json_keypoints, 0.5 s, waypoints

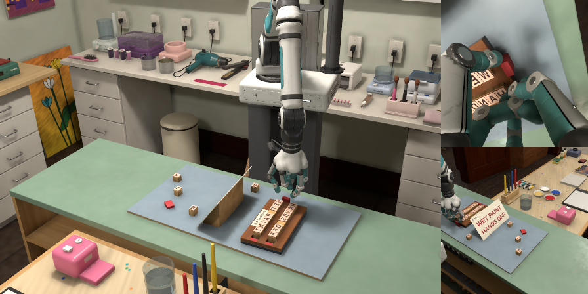R 476 172 65, 0 -1 -100, 1 100 -1, 30, tips 0 -37 147, -14 4 118, 9 13 147, -10 13 147, 20 7 91. Base. Camera 1795 496 927, -82 -34 -46, -37 93 -4
{"arm": {"points": [476.6, 172.3, 184.9, 476.1, 146.4, 65.0, 476.5, 196.7, 64.7], "thumb": [0.0, -36.7, 146.6], "index": [-14.0, 4.2, 118.4], "middle": [9.4, 13.3, 146.8], "ring": [-9.7, 13.2, 146.6], "little": [19.9, 7.0, 91.4]}, "base": [0.0, 0.0, 0.000]}

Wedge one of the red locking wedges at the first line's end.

{"arm": {"points": [478.2, 172.3, 161.7, 477.5, 146.6, 41.9, 478.1, 196.5, 41.5], "thumb": [0.0, -36.1, 146.5], "index": [-16.7, 5.3, 114.8], "middle": [10.1, 14.1, 147.5], "ring": [-9.7, 13.3, 146.6], "little": [19.6, 6.6, 93.0]}, "base": [0.0, 0.2, 0.000]}
